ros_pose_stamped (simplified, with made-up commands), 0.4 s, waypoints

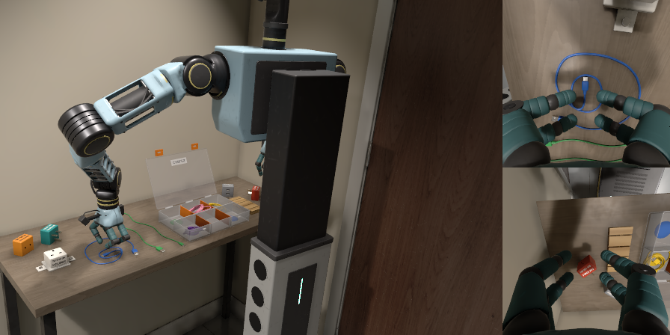R 359 -290 897, 0 0 -100, -10 99 0, 40, tips 19 -28 131, 19 28 131, -19 28 131, -19 -28 131. L 280 377 786, 0 0 -100, 97 25 0, 23, tips 19 19 109, 19 -19 109, -19 -19 109, -19 19 109. Base. Camera -864 750 1465, 75 -58 -33, -59 -80 8
right_pose: {position: {x: 0.3595, y: -0.2899, z: 0.8965}, orientation: {x: 0.051, y: -0.999, z: -0.001, w: 0.000}}
right_gripper: {position: 0.0397}
right_thumb: {thumb_x: 0.0186, thumb_y: -0.0279, thumb_z: 0.1314}
right_index: {index_x: 0.0186, index_y: 0.0280, index_z: 0.1311}
right_middle: {middle_x: -0.0186, middle_y: 0.0279, middle_z: 0.1311}
right_ring: {ring_x: -0.0186, ring_y: -0.0276, ring_z: 0.1313}
left_pose: {position: {x: 0.2801, y: 0.3774, z: 0.7855}, orientation: {x: -0.614, y: -0.789, z: 0.000, w: 0.000}}
left_gripper: {position: 0.0225}
left_thumb: {thumb_x: 0.0186, thumb_y: 0.0193, thumb_z: 0.1089}
left_index: {index_x: 0.0186, index_y: -0.0195, index_z: 0.1088}
left_middle: {middle_x: -0.0186, middle_y: -0.0192, middle_z: 0.1090}
left_ring: {ring_x: -0.0186, ring_y: 0.0190, ring_z: 0.1092}
base: {forward: 0.0000, left: 0.0000, turn_left: 0.000}

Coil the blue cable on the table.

right_pose: {position: {x: 0.3596, y: -0.2900, z: 0.8964}, orientation: {x: 0.051, y: -0.999, z: -0.001, w: 0.001}}
right_gripper: {position: 0.0399}
right_thumb: {thumb_x: 0.0186, thumb_y: -0.0281, thumb_z: 0.1314}
right_index: {index_x: 0.0186, index_y: 0.0280, index_z: 0.1315}
right_middle: {middle_x: -0.0186, middle_y: 0.0277, middle_z: 0.1315}
right_ring: {ring_x: -0.0186, ring_y: -0.0280, ring_z: 0.1314}
left_pose: {position: {x: 0.2812, y: 0.3728, z: 0.7531}, orientation: {x: -0.597, y: -0.802, z: 0.001, w: 0.000}}
left_gripper: {position: 0.0162}
left_thumb: {thumb_x: 0.0186, thumb_y: 0.0143, thumb_z: 0.1089}
left_index: {index_x: 0.0186, index_y: -0.0145, index_z: 0.1088}
left_middle: {middle_x: -0.0186, middle_y: -0.0142, middle_z: 0.1090}
left_ring: {ring_x: -0.0186, ring_y: 0.0140, ring_z: 0.1092}
